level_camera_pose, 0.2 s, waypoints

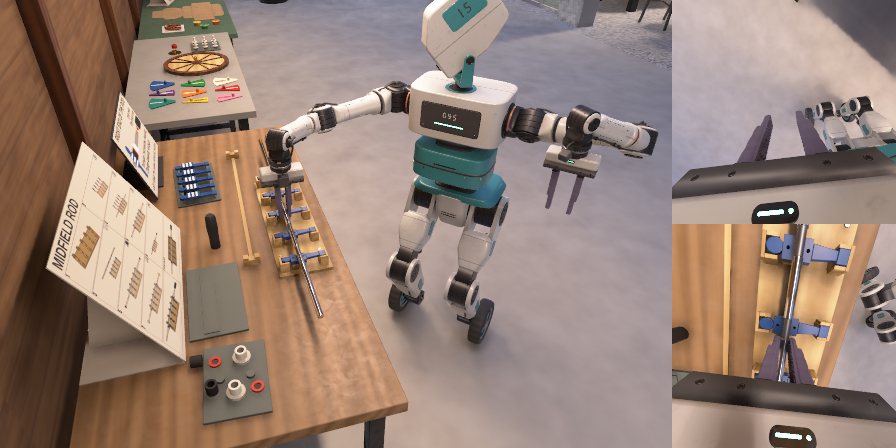R -179 930 1351, 0 100 2, 96 0 26, 15. L 607 808 1187, 0 100 0, -85 0 53, 44. Base. Camera 994, -1 59 81, 100 2 0
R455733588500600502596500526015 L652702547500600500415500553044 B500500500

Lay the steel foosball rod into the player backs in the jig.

R455734588500600502596500526000
